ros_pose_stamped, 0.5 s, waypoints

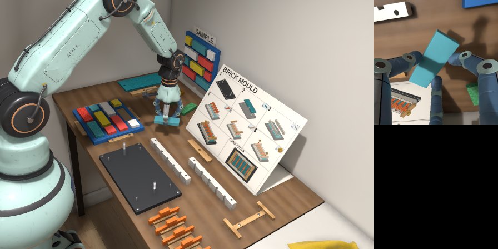R 499 110 79, 0 -1 -100, 62 78 0, 42, tips 0 -31 147, 24 15 146, -23 15 146. Base. Camera -111 -809 844, 50 64 -58, 83 -56 9
pose: {position: {x: 0.4990, y: 0.1097, z: 0.0785}, orientation: {x: 0.329, y: 0.944, z: -0.003, w: 0.002}}
gripper: {position: 0.0422}
thumb: {thumb_x: 0.0000, thumb_y: -0.0311, thumb_z: 0.1468}
index: {index_x: 0.0237, index_y: 0.0153, index_z: 0.1458}
middle: {middle_x: -0.0235, middle_y: 0.0153, middle_z: 0.1462}
base: {forward: 0.0000, left: 0.0000, turn_left: 0.000}

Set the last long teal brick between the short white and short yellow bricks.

pose: {position: {x: 0.4430, y: 0.2192, z: 0.0856}, orientation: {x: 0.574, y: 0.819, z: -0.004, w: 0.000}}
gripper: {position: 0.0271}
thumb: {thumb_x: 0.0000, thumb_y: -0.0258, thumb_z: 0.1449}
index: {index_x: 0.0209, index_y: 0.0120, index_z: 0.1448}
middle: {middle_x: -0.0211, middle_y: 0.0118, middle_z: 0.1453}
base: {forward: -0.0001, left: -0.0001, turn_left: 0.000}
